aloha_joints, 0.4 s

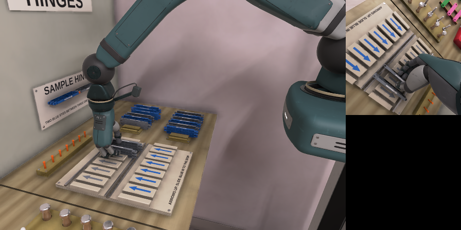R joints -21 56 82 43 -77, 582 169 45, 8 -60 -80, -10 79 -60, 17, tips 15 31 124, 24 63 126, 7 63 126. Torso joints 635. Base. Camera 215 647 414, 34 -85 -41, -92 -39 4
[-0.366, 0.974, 1.423, 0.742, -1.338, 0.18, 0.015, 0.031, 0.124, 0.024, 0.063, 0.126, 0.007, 0.063, 0.126, 0.635, 0.000, 0.000, 0.000]

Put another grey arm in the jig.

[-0.366, 0.933, 1.429, 0.777, -1.338, 0.14, 0.015, 0.033, 0.125, 0.023, 0.061, 0.126, 0.006, 0.061, 0.125, 0.635, 0.000, 0.000, 0.000]
